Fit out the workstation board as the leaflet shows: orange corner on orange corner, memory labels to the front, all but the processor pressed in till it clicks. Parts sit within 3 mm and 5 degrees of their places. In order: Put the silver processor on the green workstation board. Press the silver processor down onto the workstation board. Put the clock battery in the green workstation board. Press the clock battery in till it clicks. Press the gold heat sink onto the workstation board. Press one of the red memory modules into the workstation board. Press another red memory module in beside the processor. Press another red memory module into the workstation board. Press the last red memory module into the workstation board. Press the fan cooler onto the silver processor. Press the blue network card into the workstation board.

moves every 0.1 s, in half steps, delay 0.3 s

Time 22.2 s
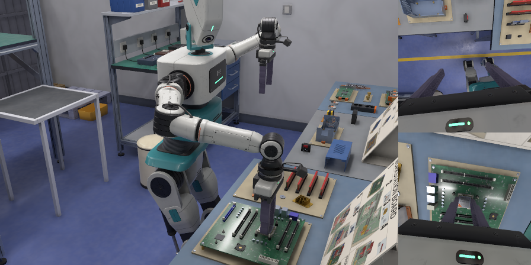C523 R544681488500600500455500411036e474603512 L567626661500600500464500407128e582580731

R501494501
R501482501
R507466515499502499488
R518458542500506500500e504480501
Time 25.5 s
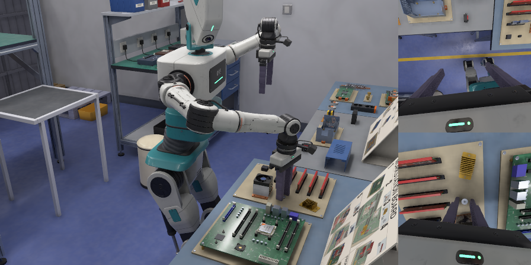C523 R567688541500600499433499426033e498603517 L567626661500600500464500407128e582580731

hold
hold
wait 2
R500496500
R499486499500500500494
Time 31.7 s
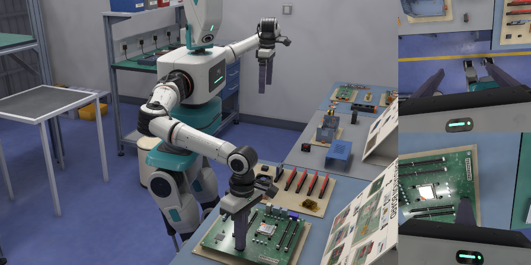C523 R523682470500600499433499426000e463603513 L567626661500600500464500407128e582580731

R509466508499500499540
R529462527500500500540
R555464547500502500540
R571470562500502500540
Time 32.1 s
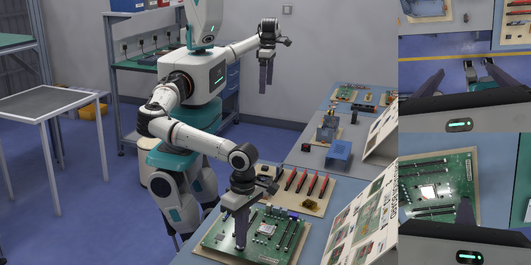C523 R524678470500600499433499426000e462603513 L567626661500600500464500407128e582580731

R577478570501502501540
R581486574501502501535
R583490573
R583494573e561484505
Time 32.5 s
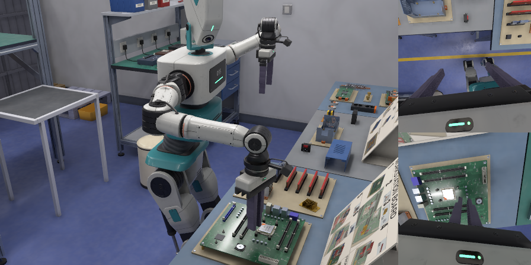C523 R535671481500600498432499426025e466601512 L567626661500600500464500407128e582580731

R581498574501502499500
R584500574
R584504574501502499500
R583508573
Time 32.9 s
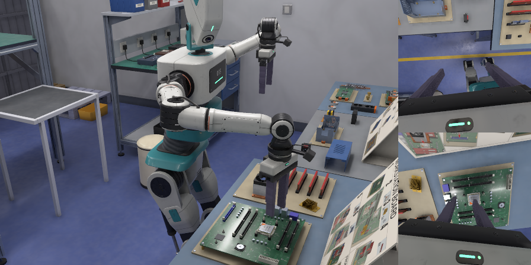C523 R553669497499600499432499427050e479599513 L567626661500600500464500407128e582580731

R580512573500502500500
R580518570
R574524564501502499500
R555528549
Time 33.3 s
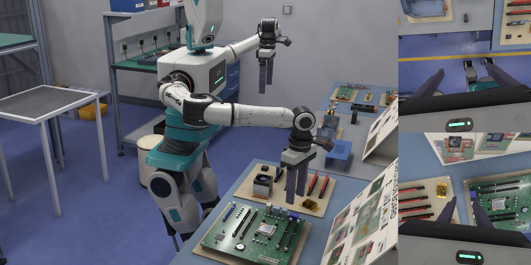C523 R571671513500600499431499428050e495598516 L567626661500600500464500407128e582580731

R533530529
R516528512
R504522504
R499512499
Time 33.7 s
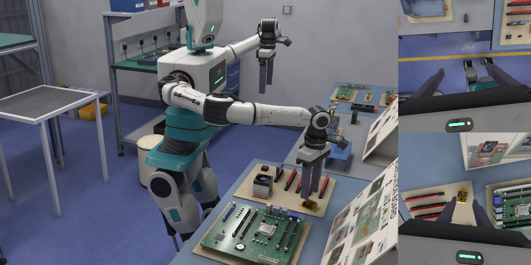C523 R586677526499600500430499429050e512601524 L567626661500600500464500407128e582580731

R499504499
hold
hold
R501508499
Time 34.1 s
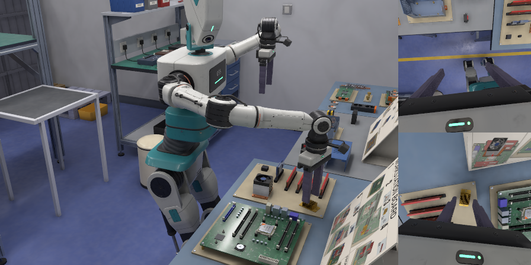C523 R586680526500600500430500429050e512602524 L567626661500600500464500407128e582580731

R500518497
R499528499
R500528500
R500522500
R500514500500500500460
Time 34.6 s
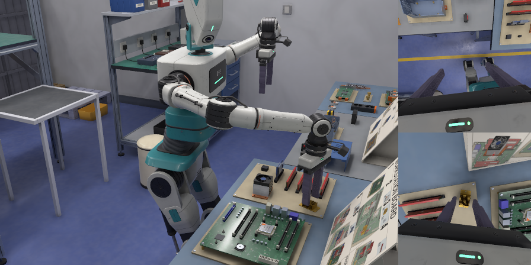C523 R586682526500600500430500429050e512603524 L567626661500600500464500407128e582580731

R500506500500500500460
R500502500500500500460
hold
R500500500500500500460
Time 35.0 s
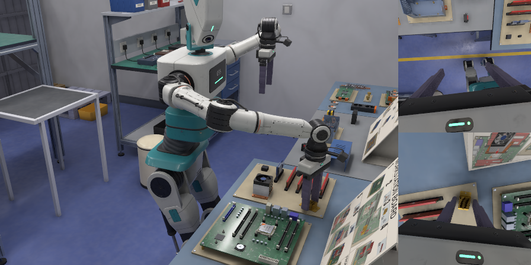C523 R586687526500600500430500429050e513605525 L567626661500600500464500407128e582580731

R500500500500500500490
R499498501500500500490
R499486501500500500490
R494470497500502500500e493480496
R477450486500510500500e473470485
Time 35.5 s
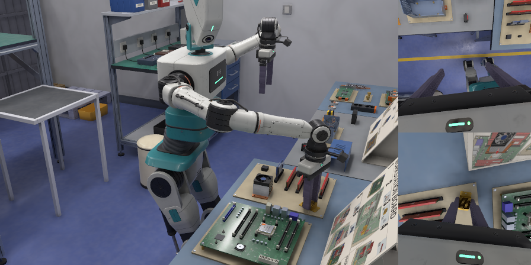C523 R586687526500600500430500429033e513605525 L567626661500600500464500407128e582580731

R454440473500522500500e453468474
R431444459501534501500
R415456450501542501500
R407468447501546501500
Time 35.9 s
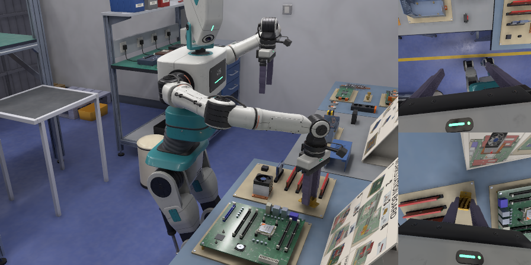C523 R584681525500600499427499431033e510601523 L567626661500600500464500407128e582580731

R407476447501548501500
R405484446500546503500
R404490445500546503500
R405494446500546500500
